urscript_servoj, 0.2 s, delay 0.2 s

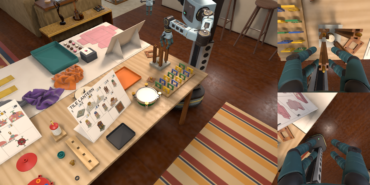R joints 100 82 -88 124 -82 98 -29, 379 -320 275, 1 0 -100, -31 -95 -1, 36, tips 19 -26 131, 19 26 131, -19 26 131, -19 -25 131. L joints 81 61 -79 126 -92 95 3, 384 202 218, 0 0 -100, 48 -87 0, 36, tips 19 26 131, 19 -26 131, -19 -15 130, -19 15 129. Torso joints 745. Base. Camera 979 1539 1157, -17 -67 -72, -97 26 -1
servoj([1.7399, 1.4278, -1.5333, 2.1650, -1.4385, 1.7184, -0.5130]) # right
rq_move(173) # right
set_thumb([0.019, -0.026, 0.131]) # right
set_index([0.019, 0.026, 0.131]) # right
set_middle([-0.019, 0.026, 0.131]) # right
set_ring([-0.019, -0.025, 0.131]) # right
servoj([1.4167, 1.0704, -1.3828, 2.2038, -1.6034, 1.6559, 0.0598]) # left
rq_move(174) # left
set_thumb([0.019, 0.026, 0.131]) # left
set_index([0.019, -0.026, 0.131]) # left
set_middle([-0.019, -0.015, 0.130]) # left
set_ring([-0.019, 0.015, 0.129]) # left
set_torso([0.745])
set_base([0.000, 0.000, 0.0000])

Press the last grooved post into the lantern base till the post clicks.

rq_move(172) # right
set_middle([-0.019, 0.025, 0.131]) # right
set_ring([-0.019, -0.026, 0.131]) # right
servoj([1.3936, 1.0725, -1.3988, 2.2057, -1.6328, 1.6330, 0.0588]) # left
set_index([0.019, -0.025, 0.131]) # left
set_middle([-0.019, 0.001, 0.123]) # left
set_ring([-0.019, -0.001, 0.123]) # left
set_base([0.000, 0.000, 0.0001])
